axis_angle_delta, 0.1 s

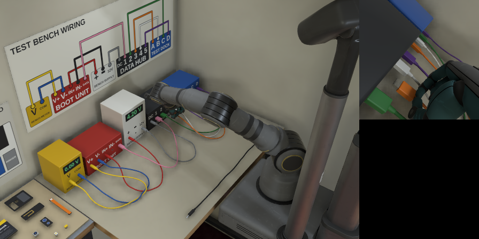R 543 -78 35, 7 -7 -100, -8 -100 6, 0, tips 13 34 91, 16 45 92, 5 38 53. Base. Camera -228 942 995, 47 -64 -61, -80 -61 2

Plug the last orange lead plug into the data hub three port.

position: 1.2 0.0 -0.1; rotation: 0.21 -0.52 0.83 0.4; thumb: 0.6 2.3 -1.8; index: 0.6 -2.2 -1.9; middle: 0.0 0.0 0.1
base: 0.0 0.0 0.0
